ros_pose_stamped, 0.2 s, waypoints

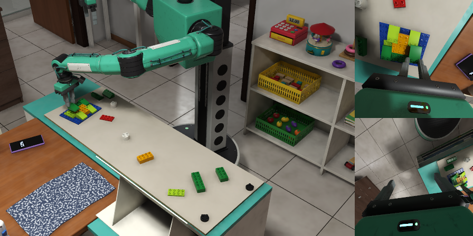R 404 -374 324, -1 0 -100, 0 100 0, 110. L 673 -30 90, -1 0 -100, 89 45 -1, 24. Base. Camera 1081 1679 1224, -40 -70 -59, -86 51 -1
right_pose: {position: {x: 0.4036, y: -0.3740, z: 0.3240}, orientation: {x: 0.000, y: -1.000, z: -0.001, w: 0.005}}
right_gripper: {position: 0.1100}
left_pose: {position: {x: 0.6728, y: -0.0295, z: 0.0900}, orientation: {x: -0.522, y: -0.853, z: 0.002, w: 0.005}}
left_gripper: {position: 0.0244}
base: {forward: 0.0000, left: 0.0000, turn_left: 0.000}

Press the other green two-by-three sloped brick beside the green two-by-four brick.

right_pose: {position: {x: 0.4037, y: -0.3739, z: 0.3240}, orientation: {x: 0.000, y: -1.000, z: -0.001, w: 0.005}}
left_pose: {position: {x: 0.6891, y: -0.0501, z: 0.0858}, orientation: {x: -0.541, y: -0.841, z: 0.001, w: 0.002}}
left_gripper: {position: 0.0002}
